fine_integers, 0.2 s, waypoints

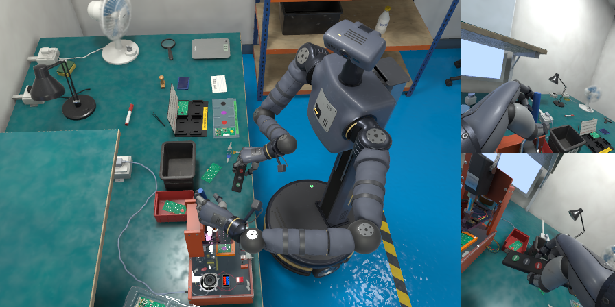R 447 17 218, 38 -4 -92, 87 -32 37, 20, tips 16 23 124, 16 69 125, 6 45 63, -10 43 56, -22 42 51. L 626 195 427, -4 -89 -46, -87 26 -42, 28, tips 15 -17 124, 15 -78 125, 7 -43 74, -10 -40 66, -22 -39 60. Base. Camera 760 838 1542, -19 -56 -81, -95 32 0
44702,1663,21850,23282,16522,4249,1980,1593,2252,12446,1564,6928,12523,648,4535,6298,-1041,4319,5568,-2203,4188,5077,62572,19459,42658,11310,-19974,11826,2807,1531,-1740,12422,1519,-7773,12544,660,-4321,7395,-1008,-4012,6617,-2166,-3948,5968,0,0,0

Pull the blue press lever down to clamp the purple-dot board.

44596,1731,21924,23267,16513,4261,471,1856,4849,11732,1891,4415,11704,649,4544,6300,-1063,4352,5546,-2164,4183,5075,58950,20532,42229,10583,-20644,13209,2776,1531,-1719,12423,1549,-7564,12541,662,-4322,7405,-1013,-4017,6565,-2145,-3950,5973,8,0,0
